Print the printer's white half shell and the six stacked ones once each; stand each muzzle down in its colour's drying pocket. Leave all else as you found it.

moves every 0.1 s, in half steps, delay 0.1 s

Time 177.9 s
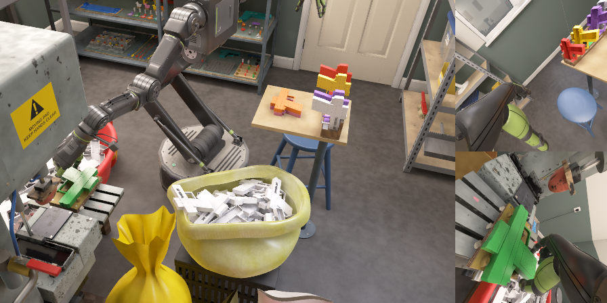C540 R383736489466591523449502414040t514509624i515585625m506544568r490541560l478541554e438701569 L607680715500600501412500548096t515512623i521394624m504394625r487393622l472396602e565660794

R511476497m500499505r500500502l500500503
R518456492l500500502
R521444489m500500502r500500502
R521446489r500500502l500500501
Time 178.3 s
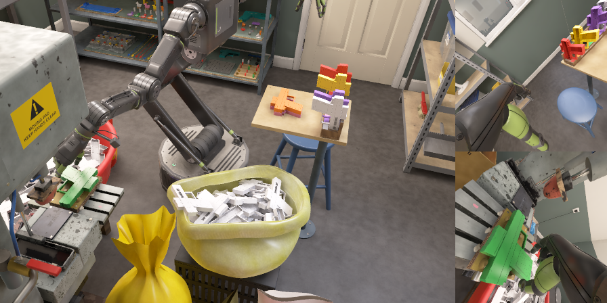C540 R386730488466591523449502414040t515509624i515585625m506543573r490541563l478540558e438700568 L607680715500600501412500548096t515512623i521394624m504394625r487393622l472396602e565660794

R512466493r500500502l500500501
R504488499
Rr500499501
Rr500499501l501499501
R503494503r500499501
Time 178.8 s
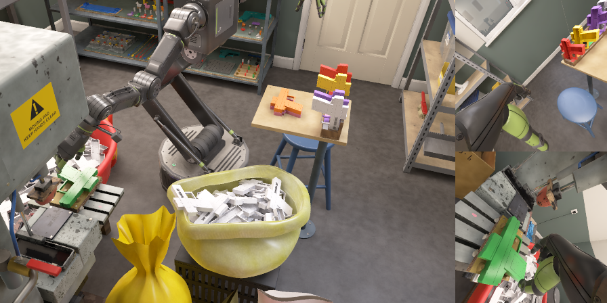C540 R388724487466591523449502414041t515509624i515585625m506544574r490541565l478540559e439697566 L607680715500600501412500548096t515512623i521394624m504394625r487393622l472396602e565660794

R512482511496498501500
R521468524487494501500
R532450539480490499500
R539436551476490498500
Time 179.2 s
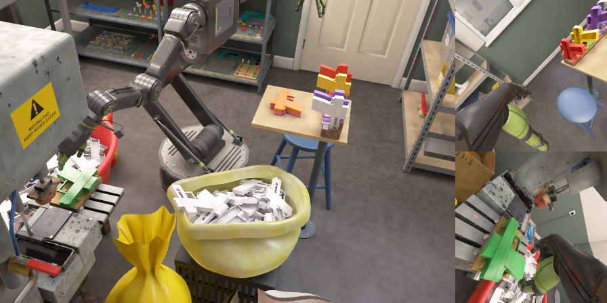C540 R390720490465592515452496413041t515509624i515585625m506544574r490540566l479539560e441705571 L607680715500600501412500548096t515512623i521394624m504394625r487393622l472396602e565660794

R545422559471488499500
R552410564466484498500e516548535
R555402555464482497500e513530522
R550396531464482497500
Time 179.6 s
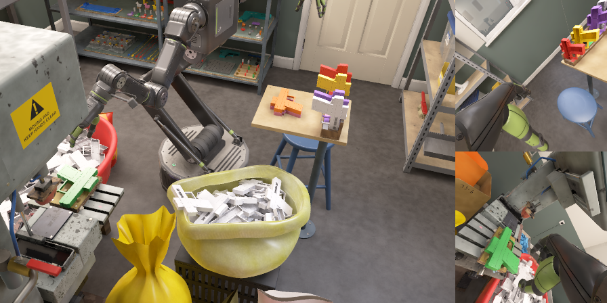C540 R399705500466594493459478411041t515509624i515585625m506544574r490540566l479539560e444714577 L607680715500600501412500548096t515512623i521394624m504394625r487393622l472396602e565660794

R545392503462482497500
R541386483459482498500
R542384473459482498500
R542380471457482498500
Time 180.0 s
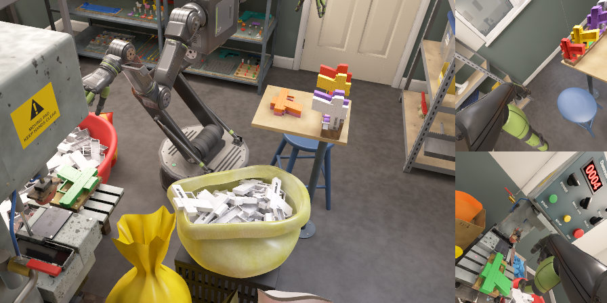C540 R409682501470587462471453417041t515509624i515585625m506544574r490540566l479539560e446713575 L607680715500600501412500548096t515512623i521394624m504394625r487393622l472396602e565660794

R534392469461484499500
R526412463467486498500
R512440458478490499500
R499470454490494500500e488478489
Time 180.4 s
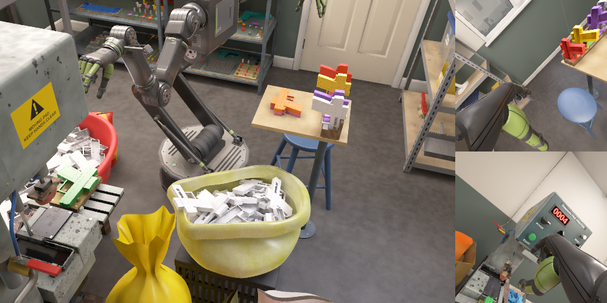C540 R416658492478573435479432430041t515509624i515585625m506544574r490540566l479539560e447706568 L607680715500600501412500548096t515512623i521394624m504394625r487393622l472396602e565660794

R494488457496498501500
R493496469
R498498485498500500500
R500500498i500502500
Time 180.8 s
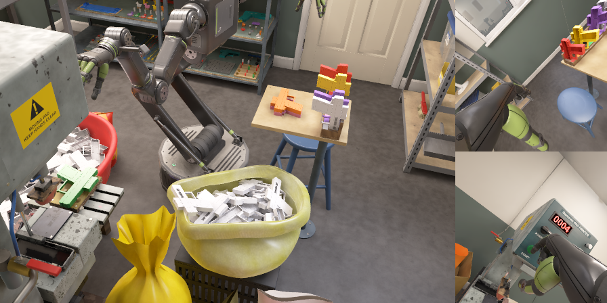C540 R415654484479570432481428433040t515509624i515584625m506544574r490540566l479539560e445702566 L607680715500600501412500548096t515512623i521394624m504394625r487393622l472396602e565660794

R507502514
R512502536i501504500
R512508550502496509500t501503500i501496500
R509518554503488519500t501510500i501488500m500500498r500500499l500501498
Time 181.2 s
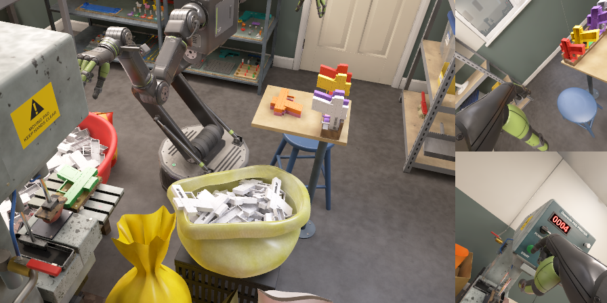C540 R416654487480570431480428433041t515509624i515585625m506544574r490540566l479539560e446704567 L607680715500600501412500548096t515512623i521394624m504394625r487393622l472396602e565660794

R502534544504478532500t500503500i499497500m500499500r500500501l500501500
R490550531505468545500r500500501
R485560521507462553500i500504500m500500501l500500501
R481564518507460557500
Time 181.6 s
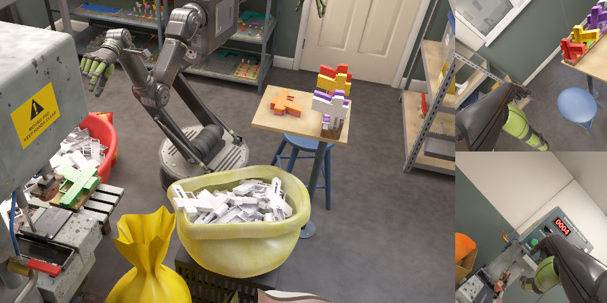C540 R416662496475566429508429430033t515514624i515580625m506543574r490540566l479540559e444712574 L607680715500600501412500548096t515512623i521394624m504394625r487393622l472396602e565660794

R479564518506460559500
R481562520507462557500
R483564520507462557500
R481564518507462557500
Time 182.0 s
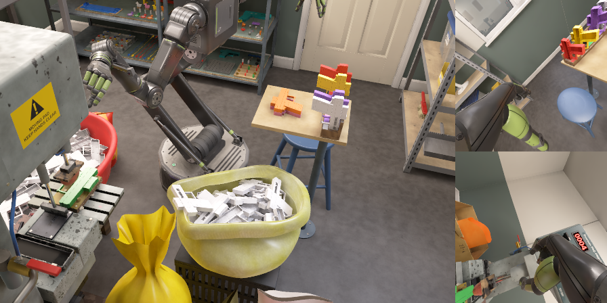C540 R411675500470557424556446437035t515512624i515581625m506544574r490540566l479540560e436718586 L607680715500600500412500548096t515512623i521394624m504394625r487393622l472396602e565660794

R482562516507462555500
R481562518507462555500
R482564514504466550500
R484572504502472542500
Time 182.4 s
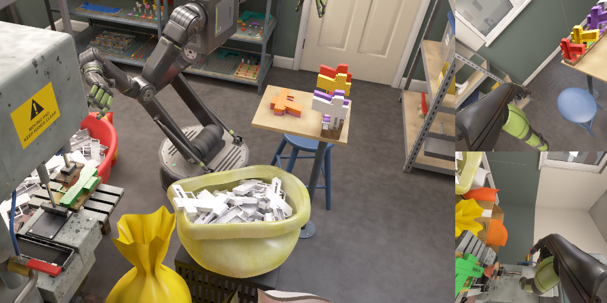C540 R406689505470548417588479456035t515512624i515581625m506544574r490540566l479540560e427720596 L607680715500600500412500548096t515512623i521394624m504394625r487393622l472396602e565660794

R487580493501482529500
R492586484499492514500
R494578482499496506500
R498556485498498501500
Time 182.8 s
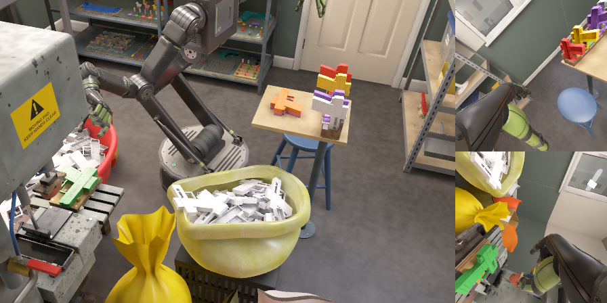C540 R403706504473542413595500470035t515512624i515581625m506544574r490540566l479540560e426722602 L607680715500600500412500548096t515512623i521394624m504394625r487393622l472396602e565660794

R500528492
hold
hold
hold
